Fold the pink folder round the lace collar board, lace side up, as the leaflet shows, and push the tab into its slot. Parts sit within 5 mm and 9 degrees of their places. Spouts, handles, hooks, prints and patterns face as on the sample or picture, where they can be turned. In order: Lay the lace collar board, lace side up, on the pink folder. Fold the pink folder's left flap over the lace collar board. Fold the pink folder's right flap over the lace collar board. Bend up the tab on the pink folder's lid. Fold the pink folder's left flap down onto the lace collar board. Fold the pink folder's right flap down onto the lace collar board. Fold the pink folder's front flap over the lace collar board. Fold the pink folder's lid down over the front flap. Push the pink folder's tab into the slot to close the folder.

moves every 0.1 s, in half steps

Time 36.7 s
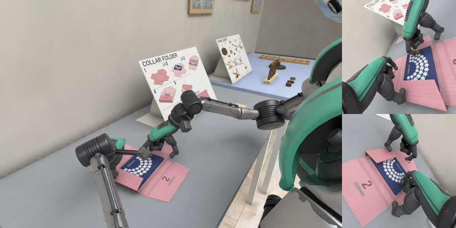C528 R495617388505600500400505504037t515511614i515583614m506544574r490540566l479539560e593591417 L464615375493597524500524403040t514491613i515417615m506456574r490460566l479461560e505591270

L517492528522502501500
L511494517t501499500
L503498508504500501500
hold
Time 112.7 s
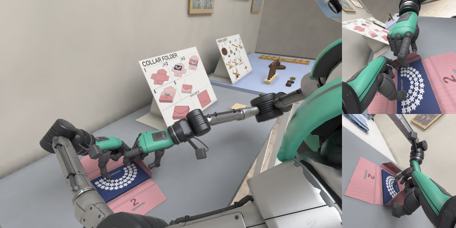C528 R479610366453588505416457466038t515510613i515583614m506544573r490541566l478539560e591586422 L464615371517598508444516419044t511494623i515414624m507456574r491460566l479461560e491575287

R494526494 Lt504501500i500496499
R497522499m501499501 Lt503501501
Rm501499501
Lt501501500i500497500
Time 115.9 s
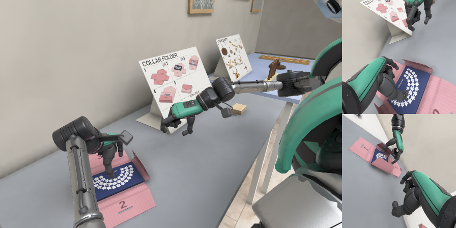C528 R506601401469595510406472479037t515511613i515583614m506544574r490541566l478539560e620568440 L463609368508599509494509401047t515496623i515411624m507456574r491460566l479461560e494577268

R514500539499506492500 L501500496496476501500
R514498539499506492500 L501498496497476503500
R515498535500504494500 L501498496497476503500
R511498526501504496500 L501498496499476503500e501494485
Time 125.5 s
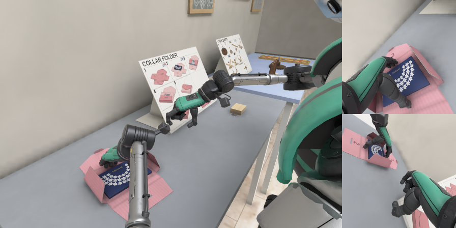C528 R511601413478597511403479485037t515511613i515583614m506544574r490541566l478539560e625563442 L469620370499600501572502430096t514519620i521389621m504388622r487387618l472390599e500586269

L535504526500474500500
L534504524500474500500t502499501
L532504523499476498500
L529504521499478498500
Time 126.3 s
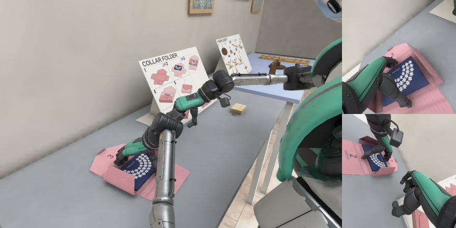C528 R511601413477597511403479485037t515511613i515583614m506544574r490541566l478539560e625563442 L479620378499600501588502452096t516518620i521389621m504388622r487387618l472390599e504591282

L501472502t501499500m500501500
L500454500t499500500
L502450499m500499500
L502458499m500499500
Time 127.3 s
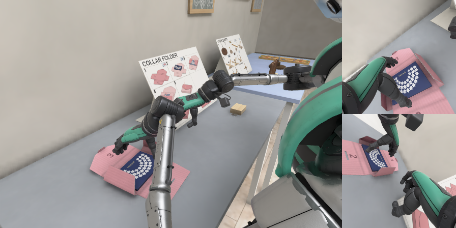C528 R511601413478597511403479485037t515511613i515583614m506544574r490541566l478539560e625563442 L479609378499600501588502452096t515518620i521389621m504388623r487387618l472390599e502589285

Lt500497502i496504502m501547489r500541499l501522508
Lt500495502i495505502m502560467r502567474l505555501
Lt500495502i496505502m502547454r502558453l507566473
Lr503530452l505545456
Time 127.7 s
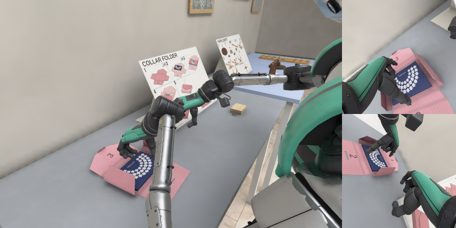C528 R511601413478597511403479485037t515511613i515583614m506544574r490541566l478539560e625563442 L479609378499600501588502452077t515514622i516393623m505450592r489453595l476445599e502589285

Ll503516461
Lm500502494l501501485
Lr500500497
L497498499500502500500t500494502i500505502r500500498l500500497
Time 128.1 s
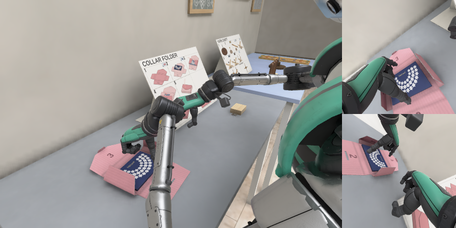C528 R511601413478597511403479485037t515511613i515583614m506544574r490541566l478539560e625563442 L479609378499600501588502452072t515513623i515394624m506457574r490460568l479462563e502589285

L494494494501506502500t500489502i500511502
L488486490502510506500t500489501i500511501
L479478484505516507500t500489499i500512497
R498498488499502498500 L473474478507522508500t500491496i500510492e484480450
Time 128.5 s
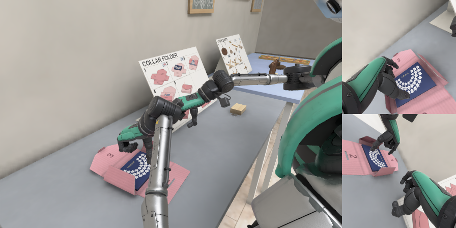C528 R511601413477597511403479485037t515511613i515583614m506544574r490541566l478539560e625563442 L477606376496600503584505446052t516500625i515408625m506457574r490460566l478461560e500588280

R495496470496508495500 L468472476508526510500t500490490
R491496452494512494500e463514497 L468476476508524510500t500495493i500504492
R488494445491514493500 L474484480507518508500t499498495
R488494443491514493500 L480490486505514507500t499498499i500502500
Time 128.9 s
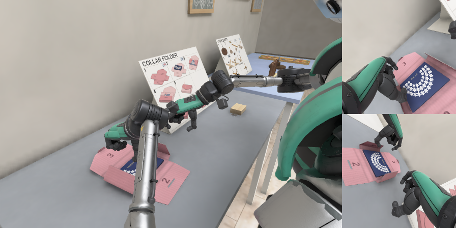C528 R510600404482598507402483493037t515511613i515583614m506544574r490541566l478539560e618566441 L470601371490599509573514433039t516491616i515417615m506457574r490460566l478461559e498583269

R490496442491514493500 L481490488504514505500t498498497i500500499
R486496443491512493500 L478494487506514504500t500499497
R480498444494508494500 L476496485506514504500
R473500444497506497500 L476498485506514504500
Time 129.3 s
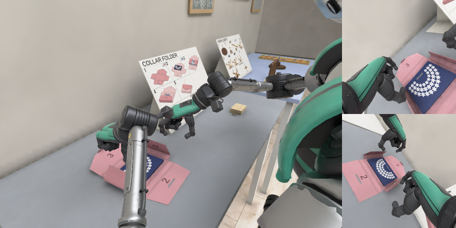C528 R507600392488599503401488502037t515511613i515583614m506544574r490541566l478539560e606571437 L465600369488598514565519426037t515489613i515417614m506457574r490460566l478461559e498581263

R473502444497506497500 L476498485506512504500
R468518441497506497500 L472502482508516505500
R456540437e441524462 L462504478509522507500
R454562444e454528461 L458516477512526509500
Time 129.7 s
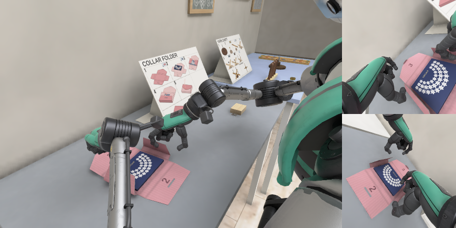C528 R499604379490600501401490506037t515511613i515583614m506544574r490541566l478539560e593576430 L459600365486597521554525420037t515489613i515417614m506457574r490460566l478461559e499577255

R465576462e475530466 L459530481513526508500
R480570480 L469546486513522506500
R492544495 L479554495511516507500
R498524501 L490552502506510504500
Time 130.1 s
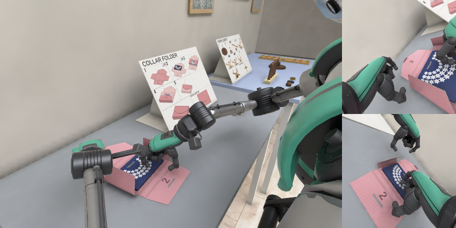C528 R494617373490600501401490506037t515511613i515583614m506544574r490541566l478539560e590581425 L451609363485594532539535415037t515489613i515417614m506457574r490460566l478461559e501575249

R501516502 L499540504503506503500
R500512500 L505526507
R502514499 L509518514
R503516501 L509510518
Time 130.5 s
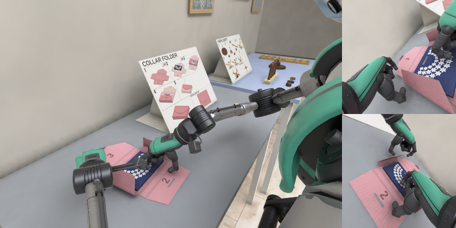C528 R494619373489599501401489506037t514511613i515583614m506544574r490541566l478539560e590582425 L452616364485593534537537415037t515489613i515417614m506457574r490460566l478461559e502577250

L508506516
R501514502499500498500 L507498514500504500500
Rt501499501i501500502 L511492513498510501500
L514490514498514501500
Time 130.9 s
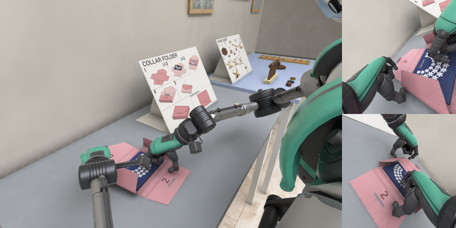C528 R494619373489599501401489506037t514511613i515583613m506544574r490541566l478539560e591582425 L454615367485593534533537413037t514489613i515417614m506457574r490460566l478461559e501578253

L514494514498516501500
Rt501499501 L514498514499518503500
L516502515499518503500t501500500
L512500510498516501500
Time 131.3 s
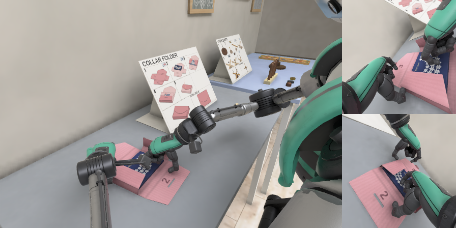C528 R494619373488599501401488506037t515511613i515582614m506544574r490541566l478539560e591582425 L458615370488593535522536409038t514489613i515417614m506457574r490460566l478461559e499577254

L504490499498512501500
L506484500499514503500t502500500
L516486515497518503500
Rt501499501 L529496532497522503500
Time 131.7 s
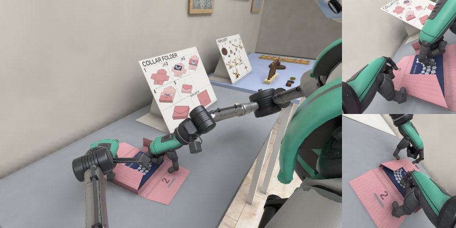C528 R494619373488599501401488506037t515511613i515583614m506544574r490541566l478539560e591582425 L461612372490593534510535407038t516490613i515417614m506457574r490460566l478461559e498575256

L537504542497526503500
L530506536499522503500t499500500
L513504519
L501502504
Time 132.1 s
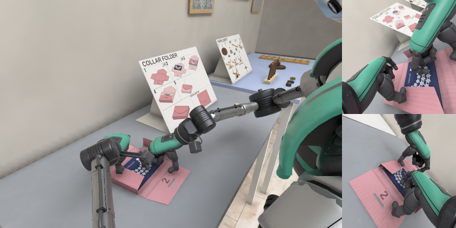C528 R494619373488599501401488506037t515511613i515583614m506544574r490541566l478539560e591582425 L467613379493594534496534406038t515490613i515417614m506457574r490460566l478461559e497578262

Rt502499501
Ri500501502
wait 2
Ri500502501
hold
L496502499
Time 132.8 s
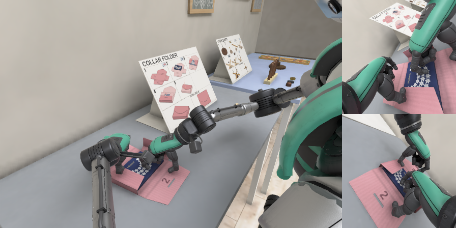C528 R494619373488599501401488506037t515511613i515583614m506544574r490541566l478539560e591582425 L467613378493594534497534406038t515489613i515417614m506457574r490460566l478461559e497578262

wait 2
Ri499502501
hold
L499500503497500499500t500502503i500498504
L500496511488500496500t500506509i500495509
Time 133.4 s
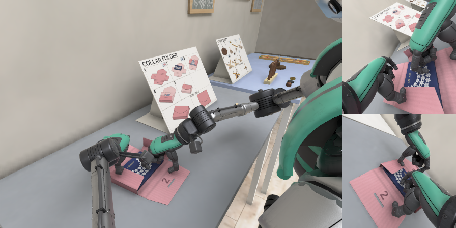C528 R494619373488599501401488506037t515511613i515583614m506544574r490541566l478539560e591582425 L466613378494594534497534406038t515490614i515416615m506457574r490460566l478461559e496578262

Rt502499501i500502501 L500496519476500494500t502505509
L497504520469500492500t500502506i500497505
L493516515465502491500t500500502
L491520512463502492500t500501501
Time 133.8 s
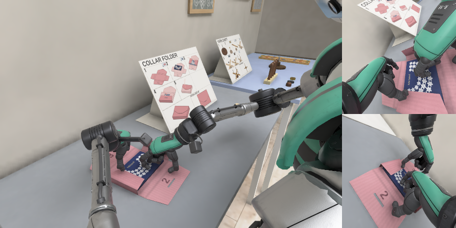C528 R494619373488599501401488506037t515511613i515583614m506544574r490541566l478539560e591582425 L466614381499599514497514401045t515494623i515411624m506457574r490460566l478461559e492575273

L493520511464502490500t500501500
Rt502498501 L495518508467504491500
L498520505473504495500t498501500
L497516503486502497500t497501500
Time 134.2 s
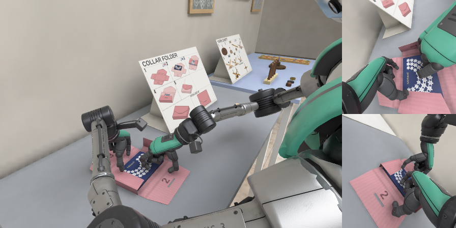C528 R494619373488599501401488506037t515511613i515583614m506544574r490541566l478539560e591582425 L466617382505599489495490401046t516495623i515411624m506457574r490460566l478461559e490572286

R501514502i500502501 L497514499t496501500
R501500504500502500500 L497512497500500500500
R503482509497506503500 Lt496500500
R508458523494514513500i500500501 Lt496500500i500501500
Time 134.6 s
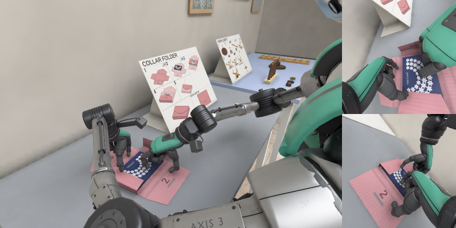C528 R494617374487599500401487508040t516510614i515585615m506544574r490541566l478539560e592582425 L466618382506599487495487401048t515496623i515410624m506457574r490460566l478461559e489572287

R513444531490518520500t499500499i500498499 Lt496500500
R512454534491518522500 Lt496499499
R508468529492516518500t498501499e535498515
R507476525493514515500t499501500e530498513 Lt496499499
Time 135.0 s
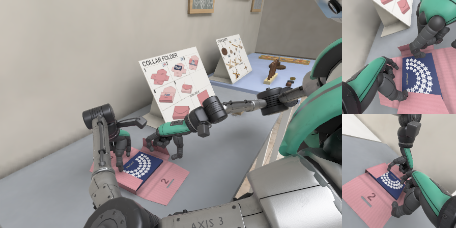C528 R496608380473596496406474522038t515510613i515583614m506544574r490541566l478539560e600582429 L466618382506599487495487401048t514496623i515411624m506457574r490460566l478461559e489572287

R505478526495514515500e531500508
R506486534494516513500e532502506
R505494543492516513500e534502507
R504498545492516513500e534502507 Lt498498501i500501501e499500496
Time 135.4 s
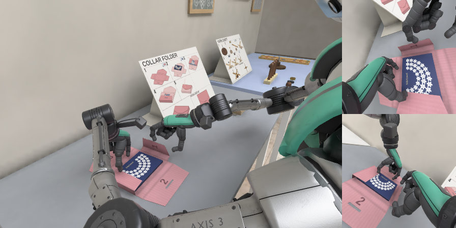C528 R497604387462592495412466533037t515511613i515583614m506544574r490541566l478539560e607582430 L466618382506599487495487401048t513496622i515410623m506457574r490460566l478461559e489572287

R501500549492518513500
R489510564490522514500 Lt499497501i501501501
R479528576490524512500 Lt499496500
R472534563491520510500 Li501501500
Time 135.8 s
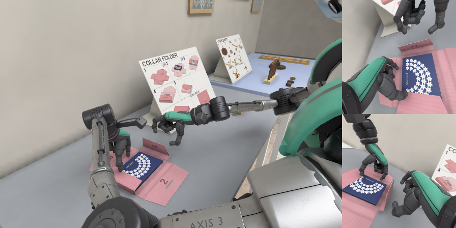C528 R495606400453588495422461549037t515511613i515583614m506544574r490541566l478539560e613584430 L466618382506599487495487401047t513496623i515411624m506457574r490460566l478461559e489571287

R472530540494514506500
R483518517 L499512498
R493506505
R498502501
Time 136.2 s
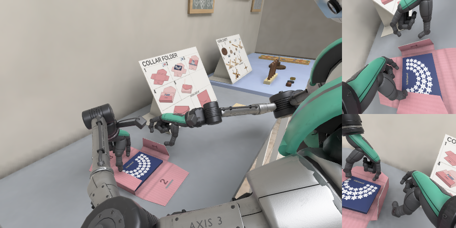C528 R491610406450586496426460555037t515511613i515583614m506544574r490541566l478539560e613586429 L466618382506599487495487401046t513494623i515411624m506457574r490460566l478461559e489571287

hold
Lt498499500
hold
Li500502500
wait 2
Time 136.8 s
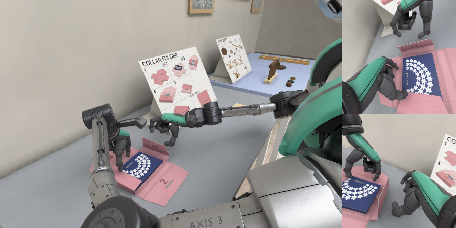C528 R491610406450586496426460555037t515511613i515583614m506544574r490541566l478539560e613586429 L466618382506599487495487401046t513495623i515411624m506457574r490460566l478461559e489571287

Lt499499500
R497500499 Li501501500
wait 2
R498500501
Lt499500500
Li500501500
R496508495500502500500
